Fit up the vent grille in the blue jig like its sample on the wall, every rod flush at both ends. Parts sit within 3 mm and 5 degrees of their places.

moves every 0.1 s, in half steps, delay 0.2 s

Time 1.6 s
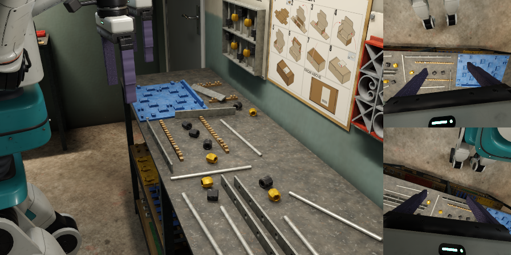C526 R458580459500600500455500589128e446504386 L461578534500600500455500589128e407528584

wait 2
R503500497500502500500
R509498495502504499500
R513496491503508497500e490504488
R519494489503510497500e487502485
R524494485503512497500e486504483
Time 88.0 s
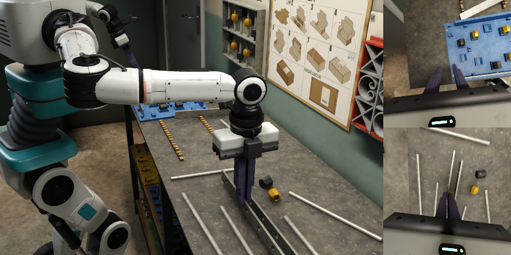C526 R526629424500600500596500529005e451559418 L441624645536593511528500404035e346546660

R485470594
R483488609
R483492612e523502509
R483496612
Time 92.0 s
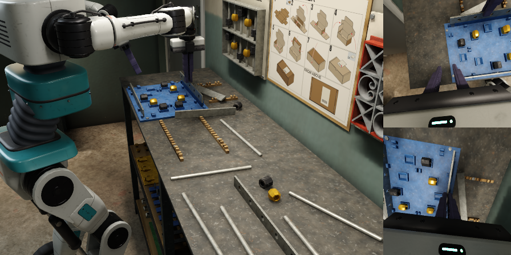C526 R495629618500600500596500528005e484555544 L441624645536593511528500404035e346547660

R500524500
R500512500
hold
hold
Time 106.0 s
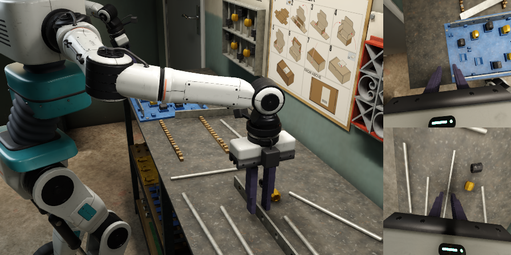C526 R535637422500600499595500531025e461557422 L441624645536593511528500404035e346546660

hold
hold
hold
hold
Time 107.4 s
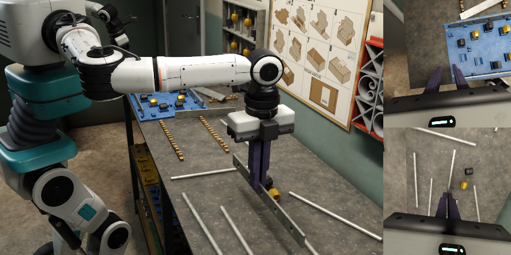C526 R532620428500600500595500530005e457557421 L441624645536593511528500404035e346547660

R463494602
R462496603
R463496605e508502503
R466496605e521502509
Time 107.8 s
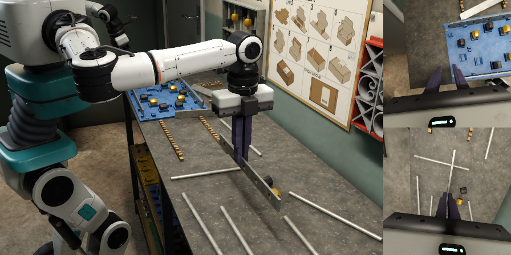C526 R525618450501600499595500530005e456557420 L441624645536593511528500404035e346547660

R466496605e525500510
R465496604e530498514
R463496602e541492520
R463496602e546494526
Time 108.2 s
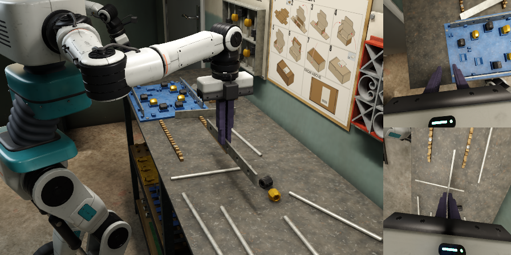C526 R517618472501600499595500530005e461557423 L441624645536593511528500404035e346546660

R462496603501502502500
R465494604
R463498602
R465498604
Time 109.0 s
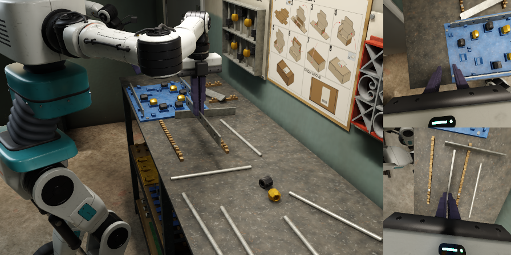C526 R501617517500600500596500529005e487551443 L441624645536593511528500404035e346546660

R465498601
R466500602e546486603
R465500601e537482605
R465500601
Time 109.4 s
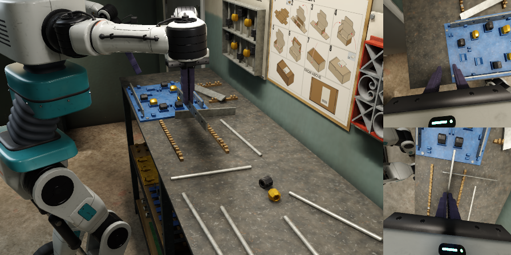C526 R493618539500600499596500529005e499549465 L441624645536593511528500404035e346546660

R465500601
R465500601
R465502601
R465502601502500499500
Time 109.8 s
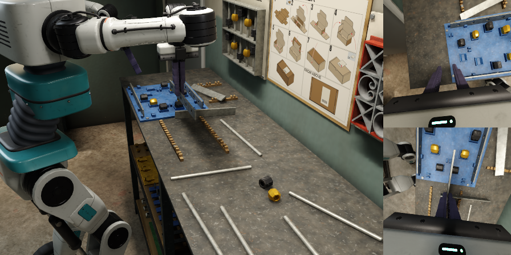C526 R486618562500600499596500529005e504547489 L441624645536593511528500404035e346547660

R465502601
R463502602
R465502601
R465500601
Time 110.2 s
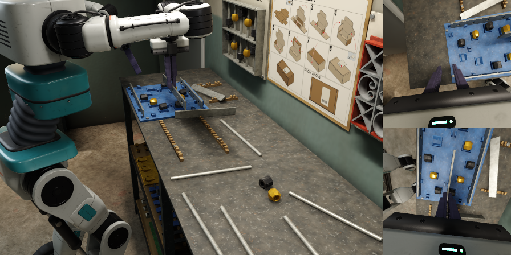C526 R478619584500600499596500529005e501548513 L441624645536593511528500404035e346547660

R466504599
R469518590
R476532573502502499500
R488540542
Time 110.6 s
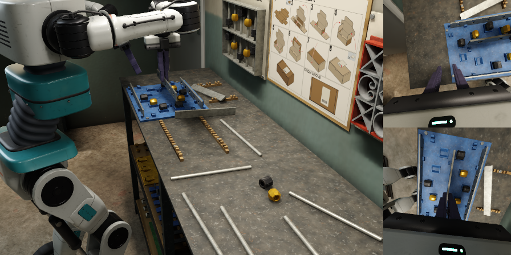C526 R470622605500600499596500529005e492550534 L441624645536593511528500404035e346547660

R499540514
R504526499
hold
hold
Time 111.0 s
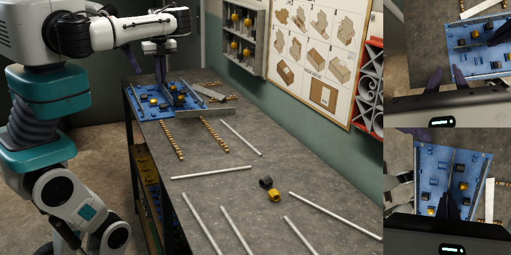C526 R468630611500600500596500528005e489554539 L441624645536593511528500404035e346547660

hold
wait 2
R500510500498498501500
R500522500
R500528500e497510503
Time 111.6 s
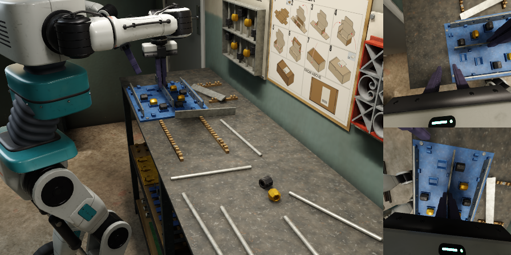C526 R469630610500600500596500528005e489555539 L441624645536593511528500404035e346547660

R500524500e497504505
R502516499
hold
hold
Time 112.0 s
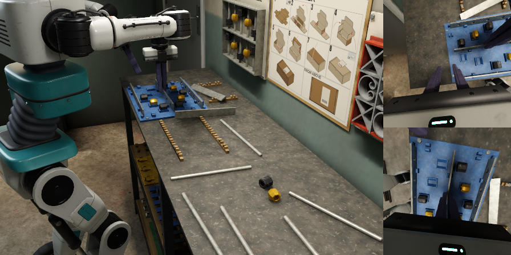C526 R468636610500600500596501529005e488556539 L441624645536593511528500404035e346547660

hold
R500502500500500500512
hold
hold
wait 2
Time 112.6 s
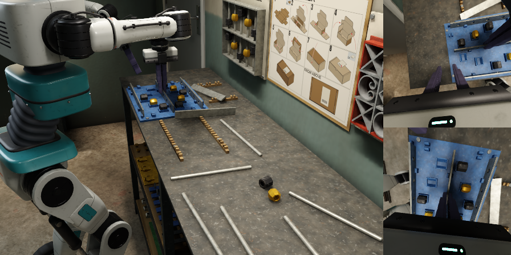C526 R468636610500600500596501529005e488556539 L441624645536593511528500404035e346547660

R500500500
hold
hold
hold
hold
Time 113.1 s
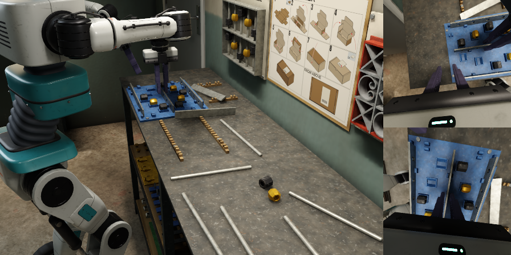C526 R468636610500600500596501529017e488557539 L441624645536593511528500404035e346547660

hold
R501474502
R508450501500498497524
R544448499504492489500
R584462500506484482500
R609476502506480476500
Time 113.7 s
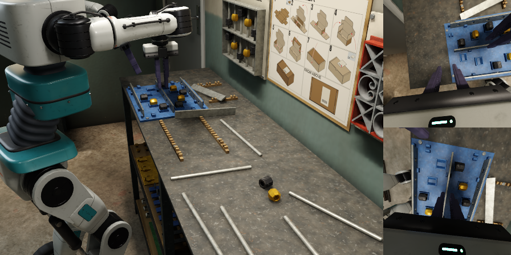C526 R472628610503600501595497531022e489552538 L441624645536593511528500404035e346547660

R618490502505478475500
R615498502506478474500
R609502502508480475500
R588500501504484480500
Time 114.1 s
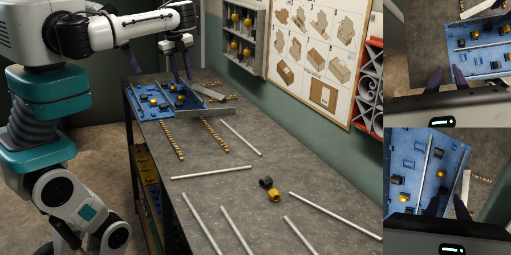C526 R497625611521598507586478546041e493549532 L441624645536593511528500404035e346547660

R562500502504488486500
R531500502503492492500
R510502499500498497500
hold
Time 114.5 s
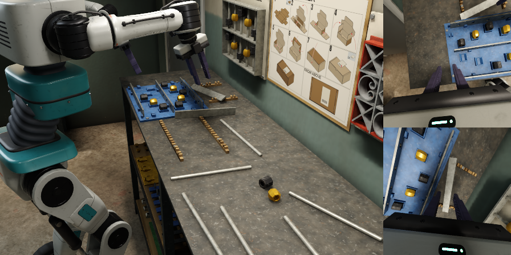C526 R511625611530595513579468553041e495549528 L441624645536593511528500404035e346547660

hold
R505500488505500496500
R510500478505500493500
R510500484503500495500
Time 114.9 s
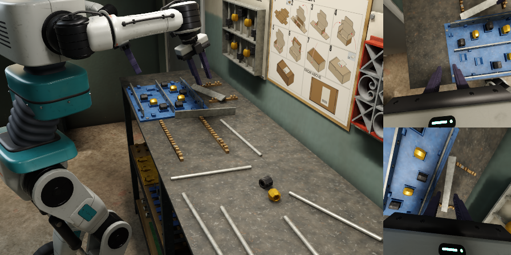C526 R512625610531594514578466552041e496549527 L441624645536593511528500404035e346547660

hold
hold
hold
R510516494
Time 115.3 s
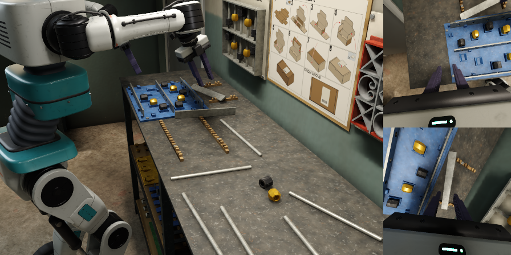C526 R513625608534593515577464552041e497549524 L441624645536593511528500404035e346547660

R521536490501498502500
R525548492
R521550500
R515542505
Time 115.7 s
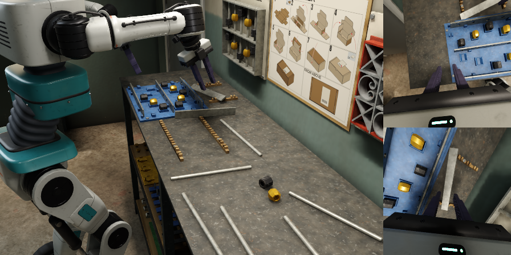C526 R517632607533593516577464552041e498552523 L441624645536593511528500404035e346547660

R511532504
R507516502
hold
hold
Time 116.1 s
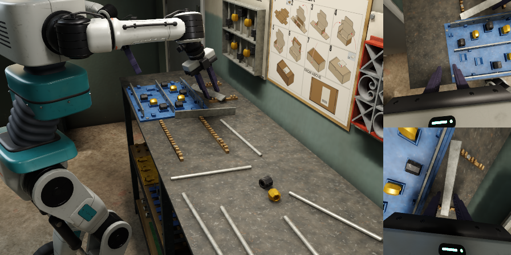C526 R519639608533593516577464552041e497556524 L441624645536593511528500404035e346547660

R500500500502500499460
hold
hold
hold
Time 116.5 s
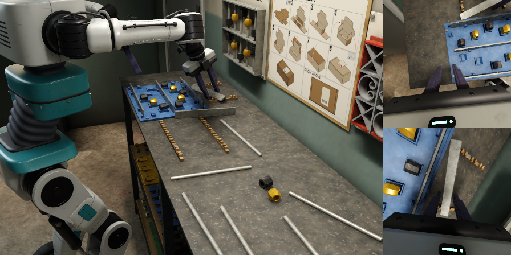C526 R519639608534593516577463552029e497556524 L441624645536593511528500404035e346547660

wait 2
R500476500
R497450500498502501500
R485424497501508507500
R468414490503514513500
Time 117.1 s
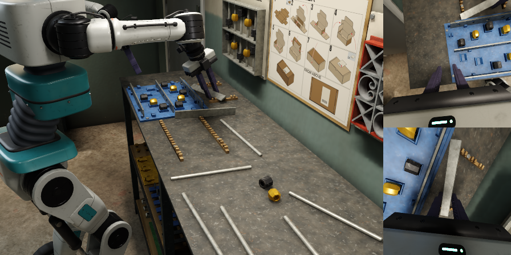C526 R519636608533593516577463552029e498554524 L441624645536593511528500404035e346547660

R445428481505526525500
R418452475507538536500
R406466473508544543500e511490470
R404468471508544543500e511490467
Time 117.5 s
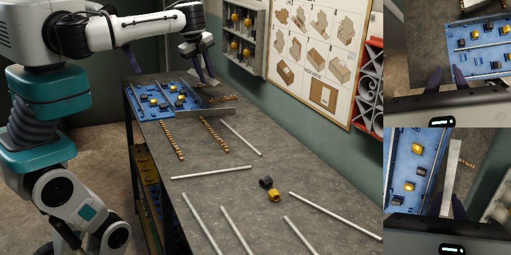C526 R510620605522596514588474539029e499548520 L441624645536593511528500404035e346547660

R404470471508544543500
R404472474506544544500
R405472475508544546500
R405474475509544545500 L499496496497498500488
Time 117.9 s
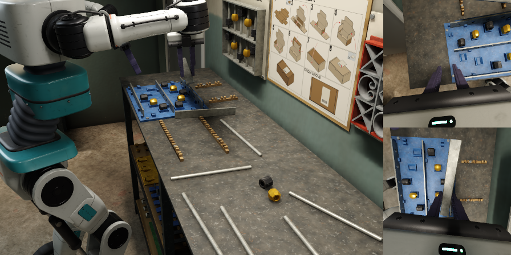C526 R489613598496598517600503506029e502547511 L441624645536593511528500404035e346547660

R405474475508544543500 L500482482486496499500
R404474477508542543500 L503464463473494496500
R405476478508542543500 L505444444458490494500
R410476477508542543500 L506430427447488493500
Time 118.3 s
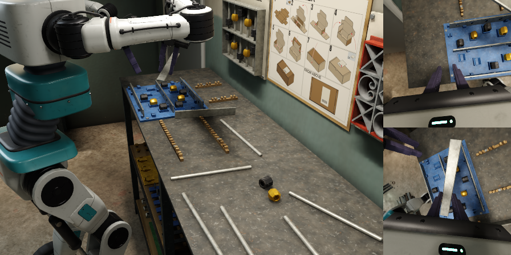C526 R469608593472592528590535475029e504551499 L441621642536593505530493405026e345546660

R414478479508542543500 L507424418442486494500
R419478482508540540500e498512442 L508422417439486494500
R436482484506530532500 L508422417438486492500
R456486488504520523500 L509426421441486492500
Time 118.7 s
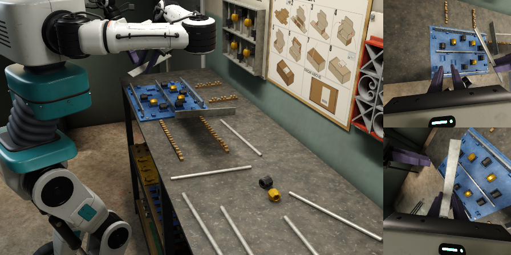C526 R449603588457578545563562453029e504555486 L442606626542586473538456419023e340547659

R478494495502510512500 L516450423448488494500
R494498500 L524474427459490495500e511514501
R500500500 L529504441477496498500e524508503
L529526457492498499500
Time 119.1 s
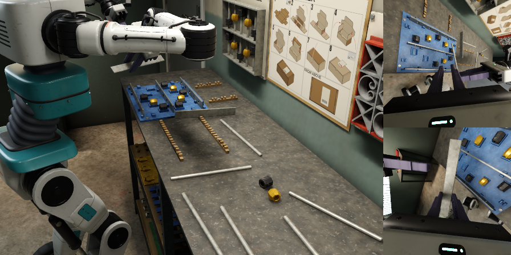C526 R441601586453571553547571447029e504556482 L445592609550567445542426447023e338550659

L527532469499500498500
L522528476
L517522480
L513518484500500500476
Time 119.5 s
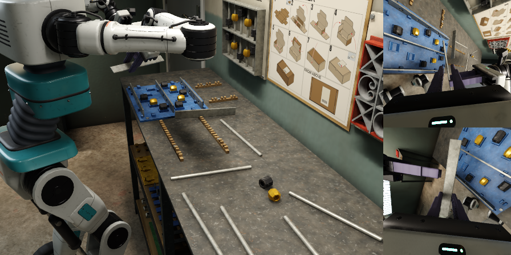C526 R441601586453571553547571447029e504555482 L451597600551563442542422453023e345552660

L508510491
hold
hold
hold
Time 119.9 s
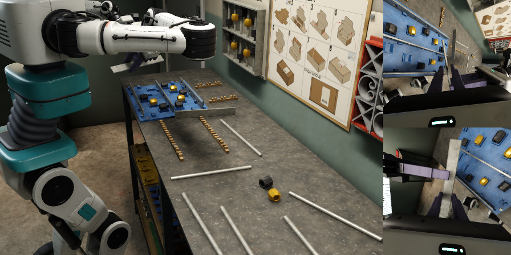C526 R441601586453571553547571447029e504555482 L454600597551563441542422453023e348553660

hold
hold
hold
R500500500500500500517
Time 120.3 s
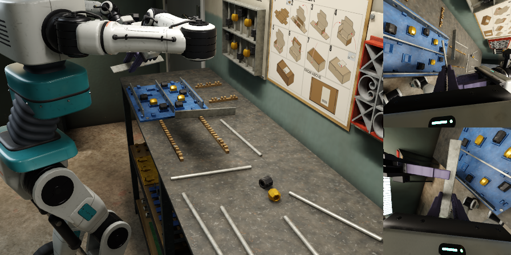C526 R441601586453570553547571448029e504556482 L454600597552562441542422454005e348553660

hold
hold
hold
hold
hold
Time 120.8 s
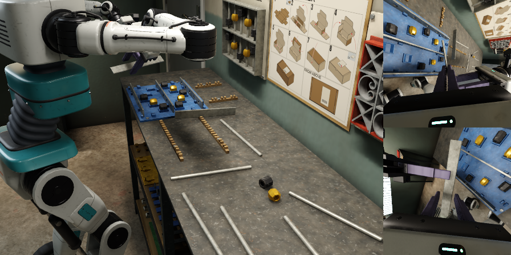C526 R441601587453570553547571448046e504556482 L454600597551563442542422453005e348553660

R505492493
R514478483
R527460469
R536446459
R542438454
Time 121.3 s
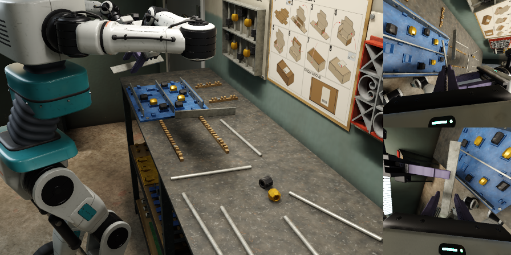C526 R443598584453570553547571447046e503554477 L454600597551563442542422453005e348553660

R542436451
R536444459
R527458469
R516476481
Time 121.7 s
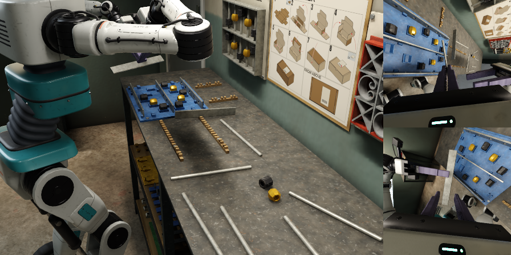C526 R453584574453570553547571448046e499551465 L454600597551563442542422453005e348553660

R506490492
hold
hold
hold
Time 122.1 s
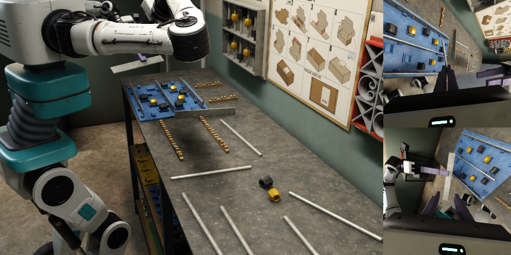C526 R455580570453570553547571448046e498550462 L454600597551563442542422453005e348553660

R523514496492504497478 L504506517508504503500
R549530493482508491500 L510516536519508510500
R573546487475512490500 L515526555527514516500
R589556484470516486500 L517532572534518518500
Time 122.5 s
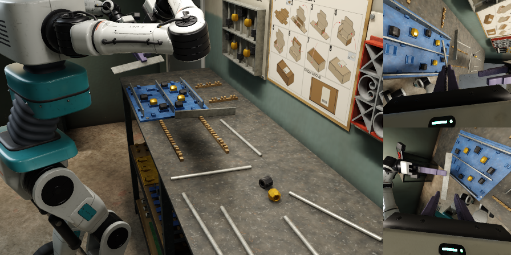C526 R460583570456575550547566442044e499550463 L455602601547569445543427446005e351551660

R598560482467518486500 L518534579538520520500
R598560482466518484500 L519536584539520522500
R598564479466518484500e510490536 L519538584539518522500
R597564481467516483500 L519538584539518522500e576476472
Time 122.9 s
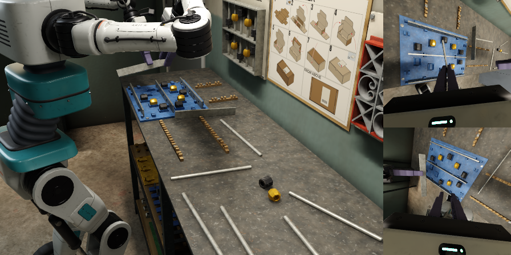C526 R481595566469589535544545423024e501550469 L459610618528588461542452423005e366546657

R595564479467516483500 L519536584539520522500e581476465
R594566481469516485500 L520536582539520522500
R591566480469516485500 L517544575537518519500
R582562482471516485500 L515548564531514515500
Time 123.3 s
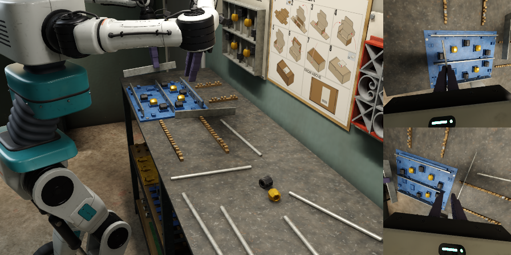C526 R502610562483597514537520409024e503549478 L463618636508599485535484408005e383542650

R565548487478512487500 L507548539518508509500
R546534490485508492500 L502540514507504502500
R523518496492504494500 L500524503
hold
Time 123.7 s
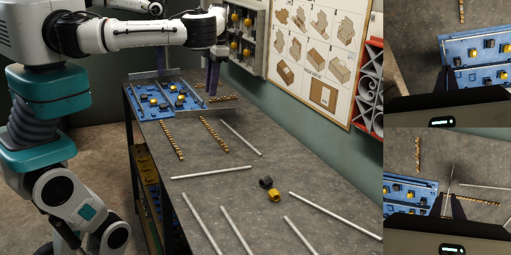C526 R517620558491600498530501405024e504550487 L465628645500600500529500404005e391546646

R500500500
hold
L499498498
hold
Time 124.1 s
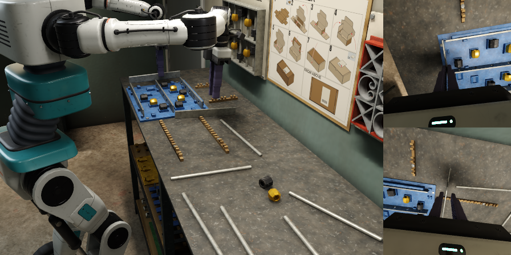C526 R518621558493600497529499404024e504550487 L465629645500600500528500404005e391546646

R498510501
R497530503501502502500
R495546504
R496552501
R494548500
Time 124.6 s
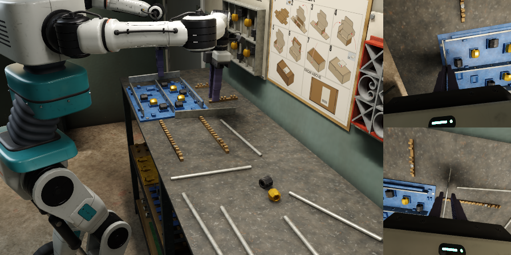C526 R517627559492600498528500404024e504553488 L465629645500600500528500404005e391546646

R496540498
R497526500
hold
hold
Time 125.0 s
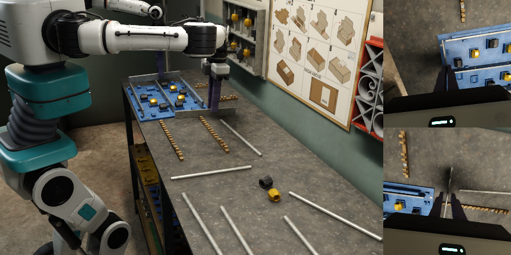C526 R516636559492600498528500404024e504556488 L465629645500600500528500404005e391546646

R500498500502500499476
hold
hold
hold
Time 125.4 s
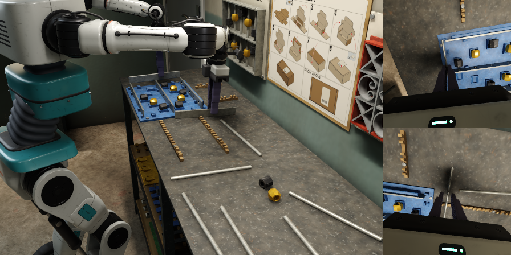C526 R516636559492600498528501404024e504556488 L465629645500600500528500404005e391546646

hold
R500500500
hold
hold
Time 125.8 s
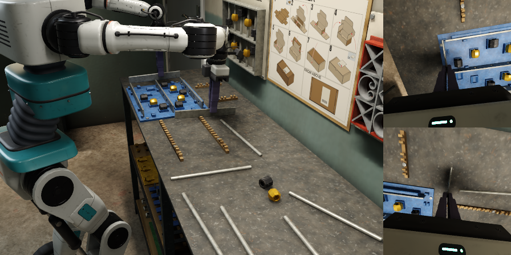C526 R516636559492600498529501404005e504556488 L465629645500600500528500404005e391546646

L503498500500500497500
L506498500502500493500
L504498502503498492500
L503500500502498493500
L505504496
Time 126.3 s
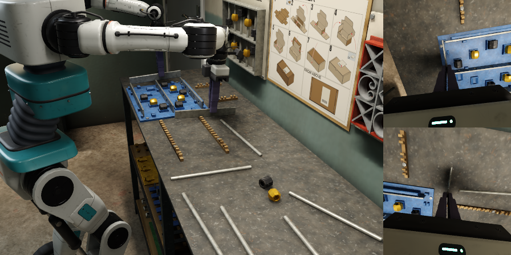C526 R516636559492600498529501404005e504556488 L466629645505600501529500404005e389546647

L502508493
L500510494
L500512497
L499512498500500500500
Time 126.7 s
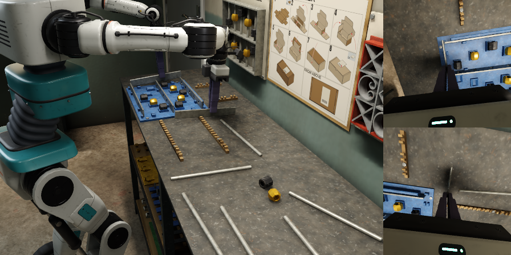C526 R516636559492600498529501404005e504556488 L466631644506600502529500404005e389546647

L497512500
L493508498
L489502496
L492502497498500504500
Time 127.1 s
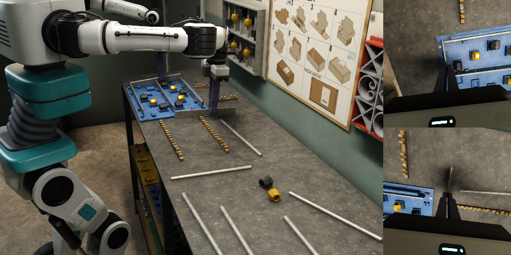C526 R516636559492600498529501404005e504556488 L466634644506600502529500404005e389548647

L496506498498500507500
L496510498498500510500
L497512500498500510500
L497508500498500507500
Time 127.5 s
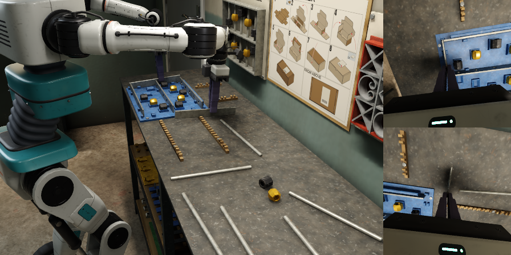C526 R516636559492600498528501404005e504556488 L465635644503600501529500404005e390548646

hold
hold
L497500500498500501512
hold
hold
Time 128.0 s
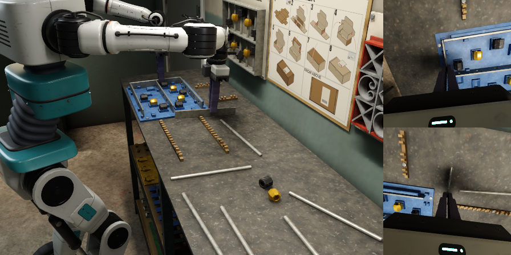C526 R516636559492600498528501404005e504556488 L465636644500600500529500404005e392550645

L497500500501500502500
hold
hold
L500500500
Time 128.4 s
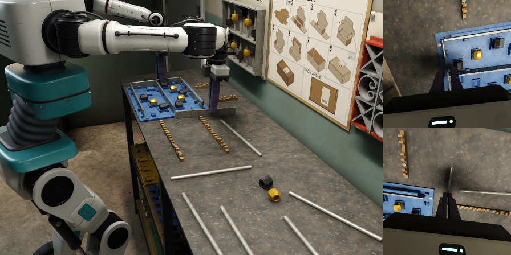C526 R516636559493600498528501404005e504556488 L465636644500600500529500404017e392550645

hold
hold
hold
hold
